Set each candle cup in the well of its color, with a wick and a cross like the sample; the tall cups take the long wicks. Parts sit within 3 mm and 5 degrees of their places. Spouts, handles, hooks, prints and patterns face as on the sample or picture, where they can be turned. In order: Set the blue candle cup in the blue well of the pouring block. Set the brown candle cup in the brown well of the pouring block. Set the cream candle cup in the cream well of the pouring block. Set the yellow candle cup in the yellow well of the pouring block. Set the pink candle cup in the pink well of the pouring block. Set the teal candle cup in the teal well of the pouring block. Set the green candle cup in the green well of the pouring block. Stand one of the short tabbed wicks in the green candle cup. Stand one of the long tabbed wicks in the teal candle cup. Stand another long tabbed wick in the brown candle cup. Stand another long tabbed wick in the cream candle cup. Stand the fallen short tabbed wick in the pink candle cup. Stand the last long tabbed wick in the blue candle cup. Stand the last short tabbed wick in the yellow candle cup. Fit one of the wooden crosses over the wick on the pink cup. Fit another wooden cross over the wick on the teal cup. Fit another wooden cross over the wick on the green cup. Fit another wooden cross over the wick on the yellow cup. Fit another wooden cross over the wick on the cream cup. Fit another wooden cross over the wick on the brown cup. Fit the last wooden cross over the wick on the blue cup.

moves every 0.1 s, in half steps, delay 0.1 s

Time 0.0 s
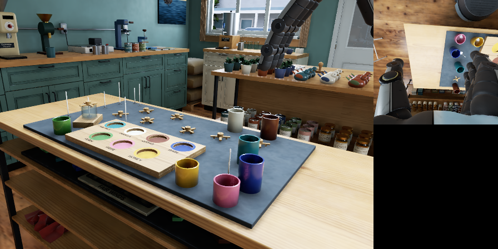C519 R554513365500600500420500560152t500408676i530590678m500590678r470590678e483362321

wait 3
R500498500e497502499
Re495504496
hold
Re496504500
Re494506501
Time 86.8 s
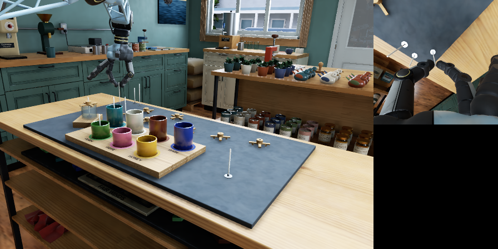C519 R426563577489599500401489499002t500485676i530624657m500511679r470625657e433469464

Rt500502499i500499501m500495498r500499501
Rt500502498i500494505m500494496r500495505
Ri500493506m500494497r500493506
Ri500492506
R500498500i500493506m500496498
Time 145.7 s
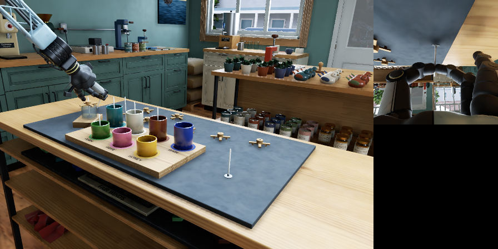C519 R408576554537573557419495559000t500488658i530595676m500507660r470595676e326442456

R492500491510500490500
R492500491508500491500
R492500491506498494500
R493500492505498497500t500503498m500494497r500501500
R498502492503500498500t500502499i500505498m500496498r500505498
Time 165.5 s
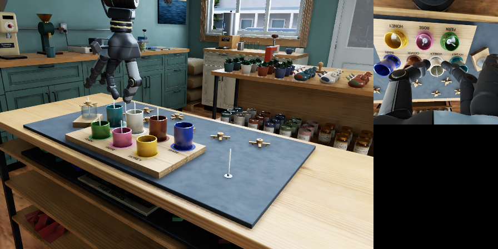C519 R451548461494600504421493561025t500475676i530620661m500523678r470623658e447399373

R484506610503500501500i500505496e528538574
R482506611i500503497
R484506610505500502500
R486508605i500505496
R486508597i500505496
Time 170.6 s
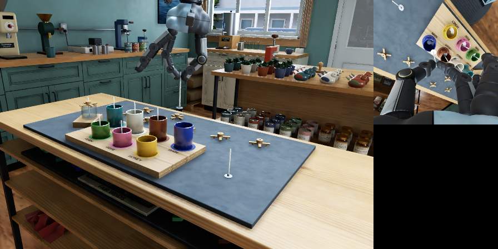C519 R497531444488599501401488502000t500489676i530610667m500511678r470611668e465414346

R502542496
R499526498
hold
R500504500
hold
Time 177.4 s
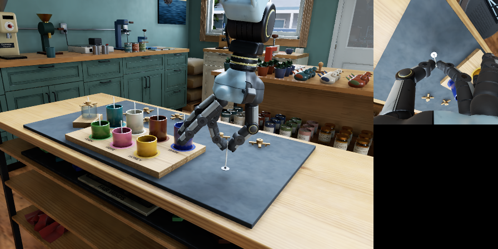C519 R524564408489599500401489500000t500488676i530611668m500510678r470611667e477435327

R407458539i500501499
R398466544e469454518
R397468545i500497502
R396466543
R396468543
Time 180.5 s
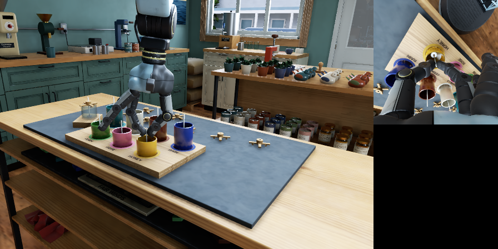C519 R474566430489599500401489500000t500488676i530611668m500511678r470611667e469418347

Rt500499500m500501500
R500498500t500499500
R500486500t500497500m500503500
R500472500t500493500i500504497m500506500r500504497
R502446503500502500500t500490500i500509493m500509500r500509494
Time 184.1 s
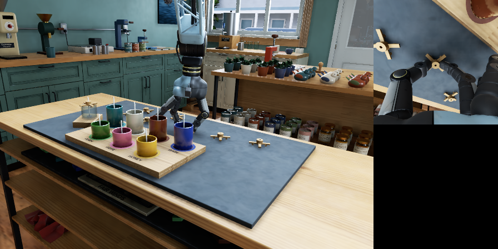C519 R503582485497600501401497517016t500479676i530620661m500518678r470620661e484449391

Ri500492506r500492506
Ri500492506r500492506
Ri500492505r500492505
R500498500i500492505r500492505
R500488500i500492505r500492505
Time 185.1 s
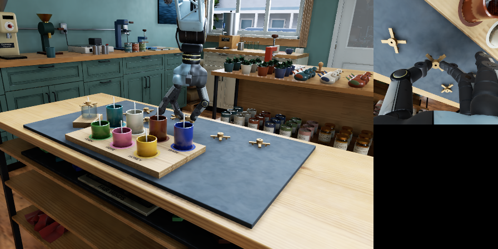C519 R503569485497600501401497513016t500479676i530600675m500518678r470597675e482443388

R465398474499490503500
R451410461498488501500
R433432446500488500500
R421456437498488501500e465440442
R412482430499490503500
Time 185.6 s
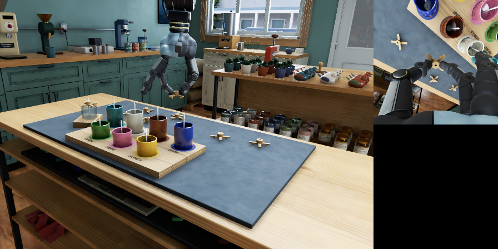C519 R491547475497600501400497503016t500479676i530599675m500518678r470595676e473425377

R411500431499490503500
R409510428499490503500
R409512428498488501500
R411512431498488501500
R416514437499490503500e472472470
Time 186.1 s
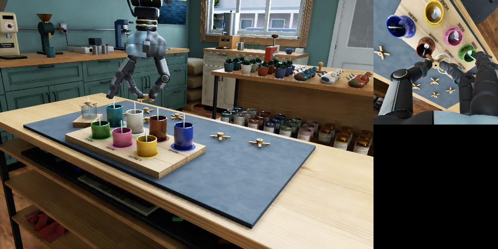C519 R468547458497600500400497493016t500479676i530599675m500518678r470595676e463412365

R432516449499492503500e482482476
R450520460499494503500
R469520474499496503500
R484518488
R495510496
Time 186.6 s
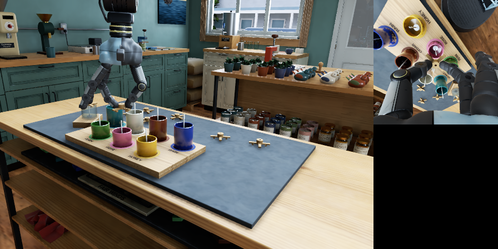C519 R454552447496600500401496488016t500479676i530599675m500518678r470595676e458407360

hold
hold
R500500500
hold
hold
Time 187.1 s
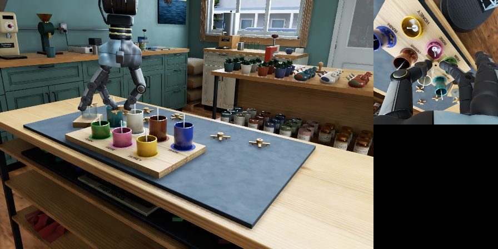C519 R453553447496600500401496488016t500479676i530599675m500518678r470595676e459407361

hold
R501510497500498500500
R502520495
R502528492
R504530491
R502532492
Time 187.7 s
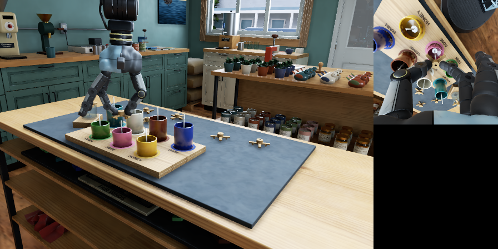C519 R454557446496600500401495487016t500479676i530599675m500518678r470595676e460409362

R501532497
R500530500
R498528501
R500524500
R500518500
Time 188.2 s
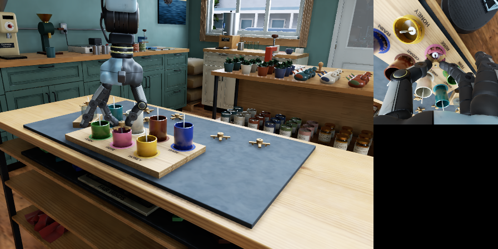C519 R454565445495600499401495487016t500479676i530599675m500518678r470595676e464412365

hold
R500502500
hold
hold
Rt500504499m500494498
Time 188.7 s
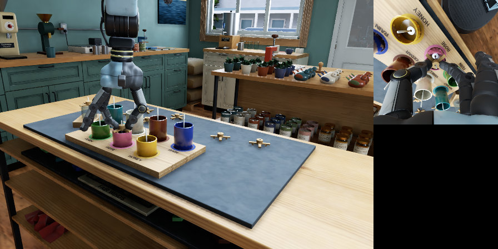C519 R454567445496600500401496487016t500479676i530599675m500518678r470595676e465414367

Rt500501500m500498500
R500502500t500499500m500501500
hold
Rt500499500
Rt500498500m500501500
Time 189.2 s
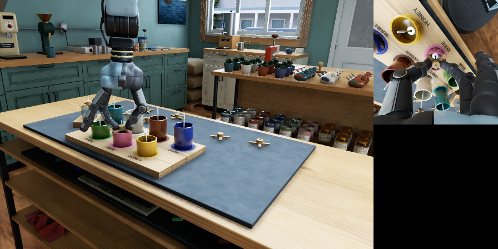C519 R454567445496600500401496487018t500479676i530599675m500520678r470595676e465414367

Rt500496500m500503500
Rt500491500i500508495m500507500r500510495
Rt500487500i500514491m500510500r500519489
Rt500486500i500519487r500520488
Rt500493500i500515489r500518488
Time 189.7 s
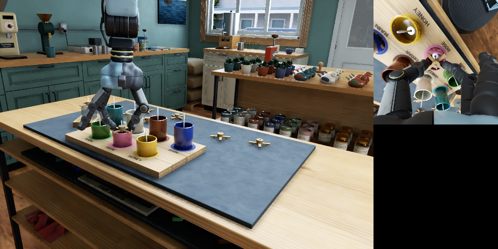C519 R454567445496600500401496487035t500469676i530609669m500528678r470607669e465414367

Rt500499500i500512491r500511492
Rt500502500i500507494r500508494
Rr500505496
R500498500i500501499
Ri500505496
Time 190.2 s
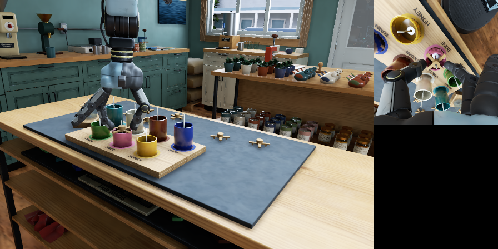C519 R454567445496600500401496487042t500466676i530621660m500531678r470624658e465414367

R500494500i500505496
R500486500i500502498
R500474500
R500452500500502500500i500501499
R498432505500506500500e468468468
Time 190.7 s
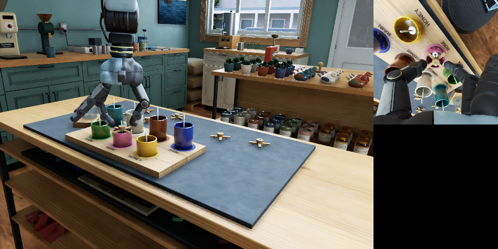C519 R454563445496600500401496487042t500466676i530622659m500531678r470625657e463412365

R495418524499512498500e463464479
R489420545500518500500
R482440574500520500500i500502498
R478466595500522500500
R475490606500520500500
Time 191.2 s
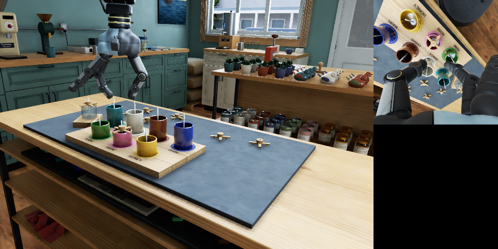C519 R451545456496600500400496500042t500466676i530623658m500531678r470625657e455404364

R476504608500520500500
R477512605500520500500
R475516606500520500500
R475516606502520499500
R474516604502520499500
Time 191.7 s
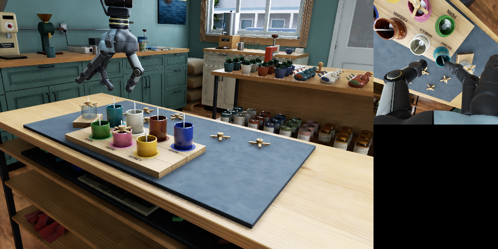C519 R445547484496600500402496518042t500466676i530623659m500531678r470625657e456410387

R474516604502520499500e496538587
R474518604502520499500e494540586
R476522603502520499500e489542587
R477526602503520498500e485544587
R479540597501520497500e485550587
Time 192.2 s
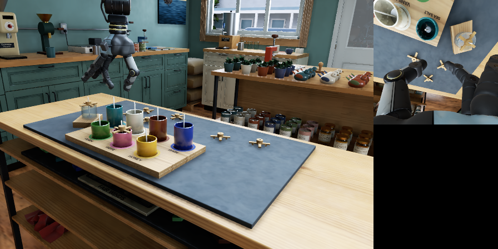C519 R439552510496600500407496536042t500466676i530623659m500531678r470625657e455420410

R479552590502520499500
R483566572502518499500
R488574553503516498500
R493570532503514498500
R497560515502512499500
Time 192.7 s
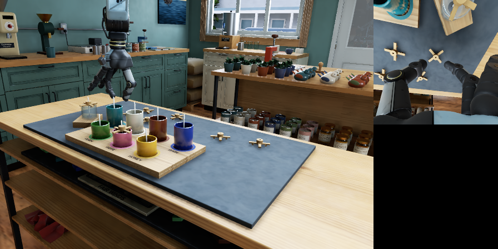C519 R434567529497600501414497551042t500466676i530623659m500531678r470625657e452435431

R500542504
R503526501502502499500
R500512500
hold
hold
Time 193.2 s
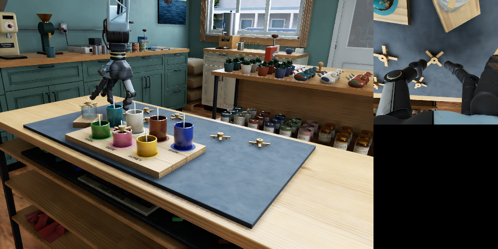C519 R434576531497600502416497555042t500466676i530623659m500531678r470625657e451440436

hold
hold
R503506498501502502500t500503500i500502498m500496500
R505516497t500507500m500493500
R504524495t500510500m500490500
R501528497t500511500m500489500
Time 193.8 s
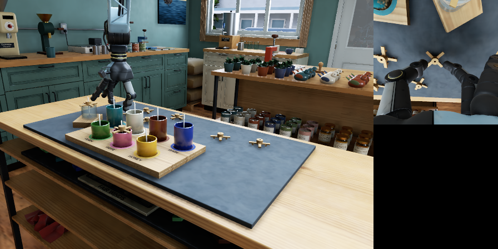C519 R435578530497600502417496555033t500470676i530622659m500527678r470625657e452441436

R500524500t500512500m500489500
R500516500t500505500m500494500
R500508500t500499500m500498499
Rt500502499i500501499m500494497r500499501
Rt500505498i500497502m500490496r500495504
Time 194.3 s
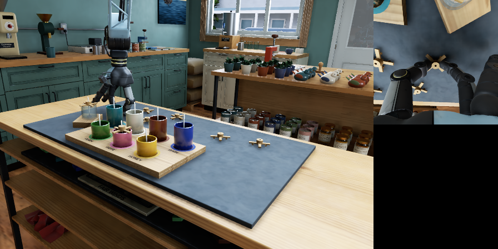C519 R435582530497600502417496555017t500478676i530622659m500518679r470625657e453443437

R502500499t500506498i500493506r500491508
Rt500506498i500492506
Ri500494504r500492506
R500498500i500495503r500492506
R500488500i500493504r500492506
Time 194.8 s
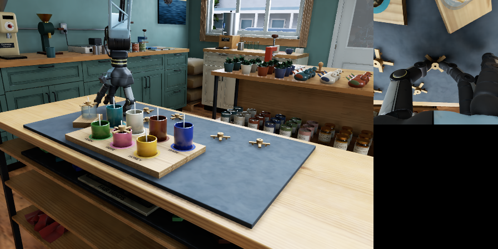C519 R435582530497600502417496555015t500478676i530611668m500517678r470614666e453443437

R500474500500498500500i500492505r500492505
R502450495500488500500t500505498i500492505m500493498r500497502
R501432486500476500500t500503499i500496502m500496499r500502499
R504416470500468500500i500501499m500497499r500503498
R505412451498464501500i500504497m500495498r500504497
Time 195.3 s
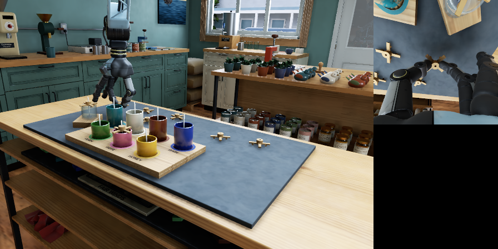C519 R435571528497600502411496546016t500479676i530602673m500517678r470609669e453438433

R507418434498464501500t500504499i500503498m500494498r500504497
R506430421498462501500i500500499m500493498
R509442410498462501500t500505498i500497502m500492497r500504497
R509448406498462501500t500506498i500495503m500491497r500501499e519456411
R510456407498464501500i500494504e517460412
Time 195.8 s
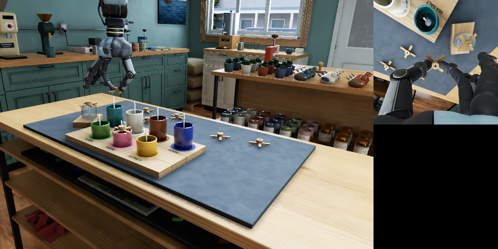C519 R437552510497600501401496514015t500479676i530603672m500517678r470609670e456424414

R508462413498468501500i500494503r500501499e512464420
R506472425498474501500i500495502r500502499e508472433
R503484441498478501500
R504500463498486501500
R502510483498494501500
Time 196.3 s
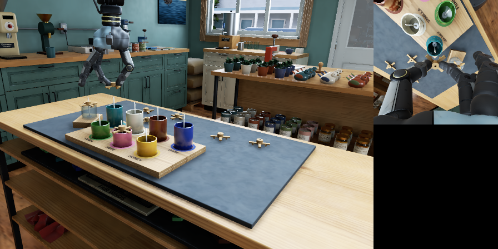C519 R438545491497600500401497489015t500479675i530596676m500517678r470606671e458415395

R501510493t500504499m500493498
Rt500503499i500504498m500496499r500504497
Ri500508496r500506496
Ri500510495r500507495
Ri500509495r500507495
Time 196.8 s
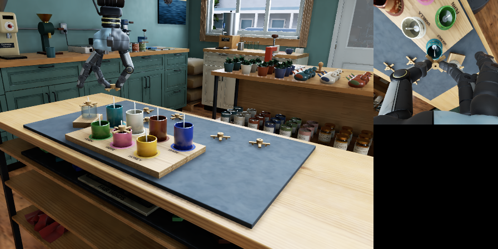C519 R438546489496600500401496488016t500479676i530600673m500518678r470609670e459415394

Rt500502499i500507496r500505496
hold
hold
R502508496500498500500
R502518492500496500500
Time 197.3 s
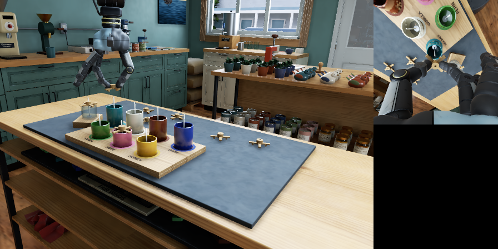C519 R439546489496600500401496488016t500478675i530609669m500518678r470612668e459415394

R504530486500496500500
R503534489500496500500
R502534492
R501532497t500503499i500502499r500505496
R499532498
